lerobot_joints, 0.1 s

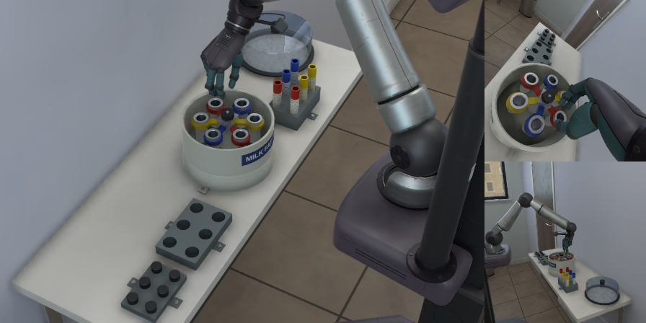R joints 16 44 -3 79 -140 -73 55, 568 -53 184, 2 1 -100, 4 100 1, 26, tips 15 25 124, 24 66 125, 6 66 125, -10 42 56, -22 41 52. Torso joints 717. Base. Camera -321 1060 1365, 43 -56 -71, -80 -60 0
{"j1.pos": 16.4, "j2.pos": 44.5, "j3.pos": -3.0, "j4.pos": 78.6, "j5.pos": -139.5, "j6.pos": -73.0, "j7.pos": 55.4, "grip.pos": 27, "thumb_x.pos": 15.2, "thumb_y.pos": 24.6, "thumb_z.pos": 124.4, "index_x.pos": 24.1, "index_y.pos": 66.1, "index_z.pos": 125.1, "middle_x.pos": 6.3, "middle_y.pos": 65.6, "middle_z.pos": 124.8, "ring_x.pos": -10.0, "ring_y.pos": 42.3, "ring_z.pos": 56.3, "little_x.pos": -21.8, "little_y.pos": 41.1, "little_z.pos": 51.6, "t1.pos": 716.5, "forward.pos": 0.0, "left.pos": 0.0, "turn_left.pos": 0.0}

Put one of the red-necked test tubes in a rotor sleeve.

{"j1.pos": 21.0, "j2.pos": 42.6, "j3.pos": -5.4, "j4.pos": 82.5, "j5.pos": -135.8, "j6.pos": -69.3, "j7.pos": 58.4, "grip.pos": 29, "thumb_x.pos": 15.0, "thumb_y.pos": 24.2, "thumb_z.pos": 124.4, "index_x.pos": 24.1, "index_y.pos": 68.0, "index_z.pos": 125.1, "middle_x.pos": 6.3, "middle_y.pos": 68.6, "middle_z.pos": 124.8, "ring_x.pos": -10.1, "ring_y.pos": 41.6, "ring_z.pos": 59.8, "little_x.pos": -21.8, "little_y.pos": 40.4, "little_z.pos": 54.1, "t1.pos": 717.0, "forward.pos": 0.0, "left.pos": 0.1, "turn_left.pos": 0.0}
